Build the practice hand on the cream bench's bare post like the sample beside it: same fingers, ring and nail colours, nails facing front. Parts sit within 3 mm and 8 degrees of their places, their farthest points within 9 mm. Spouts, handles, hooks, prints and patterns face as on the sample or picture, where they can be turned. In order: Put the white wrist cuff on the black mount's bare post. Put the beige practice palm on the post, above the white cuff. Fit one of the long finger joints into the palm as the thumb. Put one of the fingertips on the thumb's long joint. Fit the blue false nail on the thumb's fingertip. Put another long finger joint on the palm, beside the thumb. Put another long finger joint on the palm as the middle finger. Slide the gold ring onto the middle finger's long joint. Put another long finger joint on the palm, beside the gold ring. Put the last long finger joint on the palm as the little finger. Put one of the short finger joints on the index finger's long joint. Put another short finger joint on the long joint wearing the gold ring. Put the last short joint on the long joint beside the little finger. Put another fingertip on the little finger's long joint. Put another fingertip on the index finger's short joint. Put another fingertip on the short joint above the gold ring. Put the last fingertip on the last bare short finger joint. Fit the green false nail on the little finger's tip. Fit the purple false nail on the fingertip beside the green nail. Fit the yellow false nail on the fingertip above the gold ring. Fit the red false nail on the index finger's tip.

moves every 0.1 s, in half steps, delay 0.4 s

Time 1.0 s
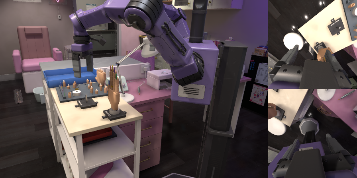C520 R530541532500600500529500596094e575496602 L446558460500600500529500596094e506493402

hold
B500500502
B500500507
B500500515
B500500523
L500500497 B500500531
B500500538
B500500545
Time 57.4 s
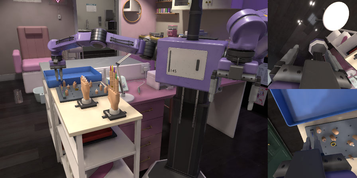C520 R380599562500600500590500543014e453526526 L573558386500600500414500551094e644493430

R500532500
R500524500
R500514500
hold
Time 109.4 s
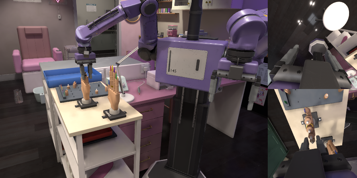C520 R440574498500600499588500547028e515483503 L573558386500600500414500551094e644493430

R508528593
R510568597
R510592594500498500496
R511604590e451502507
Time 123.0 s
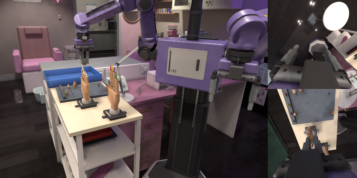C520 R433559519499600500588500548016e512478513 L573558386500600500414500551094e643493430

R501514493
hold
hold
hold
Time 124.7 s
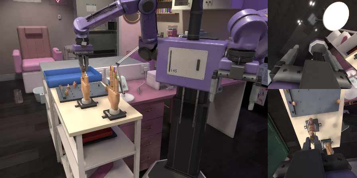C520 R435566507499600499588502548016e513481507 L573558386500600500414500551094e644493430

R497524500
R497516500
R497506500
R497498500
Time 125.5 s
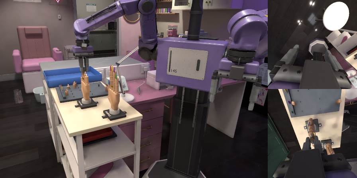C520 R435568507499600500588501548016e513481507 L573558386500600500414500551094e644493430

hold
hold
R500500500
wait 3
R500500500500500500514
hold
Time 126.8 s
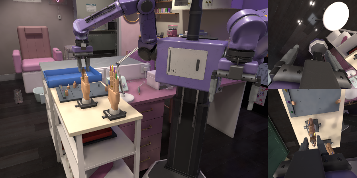C520 R435568507500600500588500548030e513481507 L573558386500600500414500551094e644493430

R486460519
R472454537
R451464564
R433478585
R421496601
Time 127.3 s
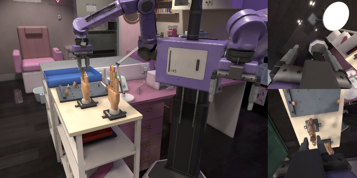C520 R434565507500600500588500548030e513481508 L573558386500600500414500551094e644493430

R417510605
R422530602
R428552596e411526534
R433574588
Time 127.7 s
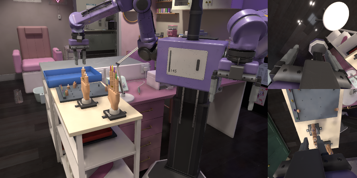C520 R427560517500600499588500548030e508479512 L573558386500600500414500551094e644493430

R437590583
R438600579
R439604577
R442606577
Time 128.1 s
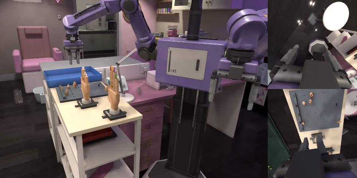C520 R415565533501600499588500548030e494481519 L573558386500600500414500551094e644493430

R442606577
R446602570
R451596561500502503500
R464580546
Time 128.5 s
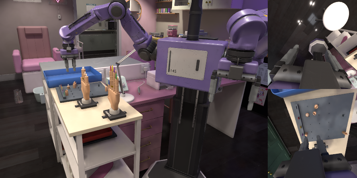C520 R405580545501600499588500548030e479488525 L573558386500600500414500551094e644493430

R479558530
R490534515
R496516504
hold
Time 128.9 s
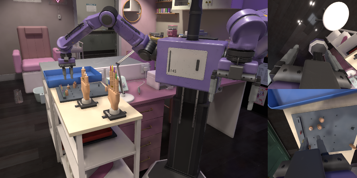C520 R396596556501600499588500548030e467498532 L572558386500600500414500551094e644493430

hold
hold
R500510500
R500520500
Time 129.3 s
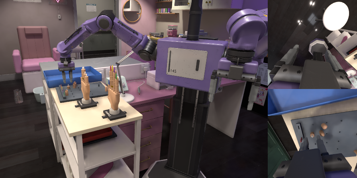C520 R394601559500600499588500547030e462503535 L573558386500600500414500551094e644493430

R500538500501498499500
R500548500
R500546500
R500536500
hold
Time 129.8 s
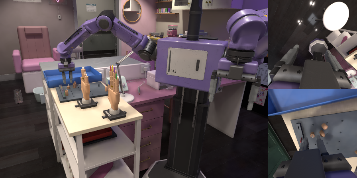C520 R394603559500600499588501547030e462504535 L573558386500600500414500551094e644493430

R503510500
hold
hold
hold
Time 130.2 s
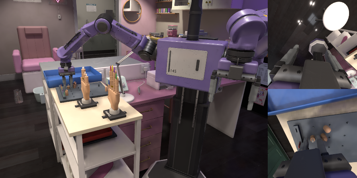C520 R394610559500600500588499548030e460508535 L572558386500600500414500551094e644493430

R500500500500500500470
hold
hold
hold
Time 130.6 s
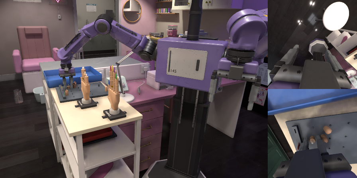C520 R394611559500600500588500548030e459508536 L573558386500600500414500551094e644493430

R500498500
R500490500
R503476497
R509450487
R521426473
R537408453
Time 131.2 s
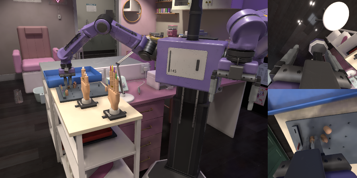C520 R394611559500600500588500548016e459508535 L573558386500600500414500551094e644493430

R551398433e569426446
R560396420
R566394414
R568396411
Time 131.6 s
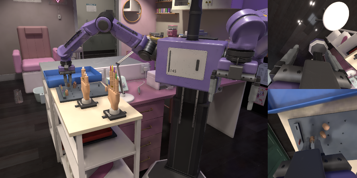C520 R395605557500600500588500548016e462504534 L572558386500600500414500551094e643493430

R571396411
R571396411
R573396409
R571398408
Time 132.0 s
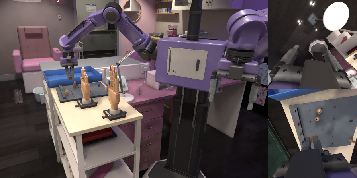C520 R404589546499600500588500548016e474492525 L573558386500600500414500551094e643493430

R571400408
R575414404
R578432401e597488466
R579460399
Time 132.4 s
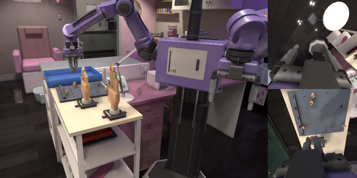C520 R415572532499600500588500548016e490483518 L573558386500600500414500551094e643493430

R575488404
R558516423
R539534447
R521536470
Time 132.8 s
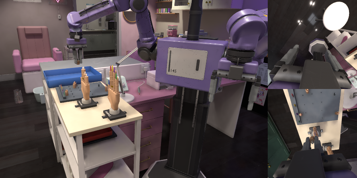C520 R426558517499600500588500548016e507479514 L573558386500600500414500551094e643493430

R509530487
hold
hold
hold
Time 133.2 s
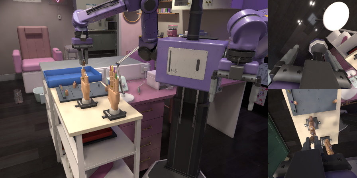C520 R436558504500600500588500548016e516480509 L573558386500600500414500551094e643493430

hold
hold
R500508500
R501518501499500501500
